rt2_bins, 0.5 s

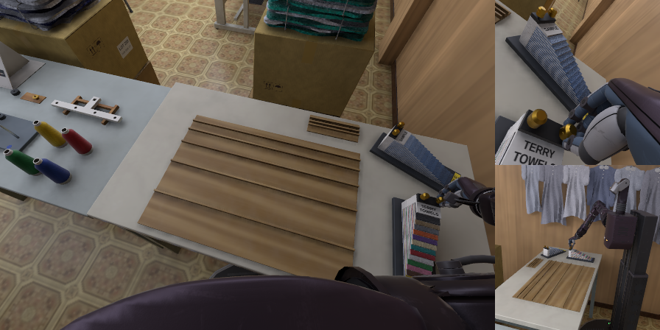R 299 -519 882, 2 -1 -100, 82 -57 2, 0, tips 11 26 103, 20 45 105, 4 31 101, -8 36 47, -18 35 43. Base. Head -3 60. Camera 115 -7 1427, 50 -2 -87, -5 -100 0

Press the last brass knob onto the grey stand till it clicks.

0 128 128 127 128 128 128 218 122 97 140 132 152 138 129 142 134 128 128 128 128 128 128 128 128 128 128 128
